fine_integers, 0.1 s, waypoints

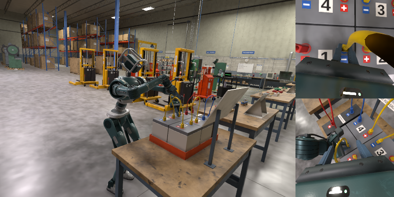R 539 -65 397, 50 48 -72, 69 -72 0, 70. L 571 -30 229, 46 -31 -83, -58 -82 -2, 19. Base. Camera 814 -1450 665, -36 91 -22, 92 38 7
53886,-6470,39718,-24825,-9987,-10079,7024,57084,-2993,22863,27271,-8791,8348,1890,0,0,0

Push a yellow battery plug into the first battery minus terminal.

53036,-7034,40318,-24772,-9959,-10042,7022,56838,-2923,23254,27230,-8798,8445,0,-6,55,6
